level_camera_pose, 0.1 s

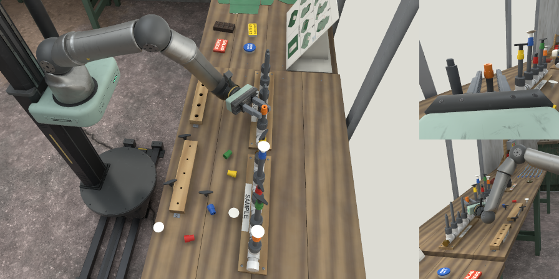R 132 815 689, 66 -16 -74, -75 0 -67, 32. Camera 959, -4 81 58, 100 5 0
R533704422566484426425500433032

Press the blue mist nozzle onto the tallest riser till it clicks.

R531703424566484426425500433032
